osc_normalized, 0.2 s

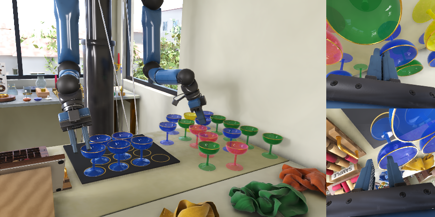R 525 -308 746, 60 -1 -80, 27 95 19, 28. L 455 275 738, 15 40 -90, -69 70 19, 6. Base. Camera 1281 -541 1070, -79 56 -24, 57 82 4

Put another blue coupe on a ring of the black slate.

[0.001, 0.000, 0.045, 0.000, 0.000, 0.000, 0.41, 0.001, -0.001, 0.096, 0.000, 0.000, 0.000, 1.00, 0.000, 0.000, 0.000]
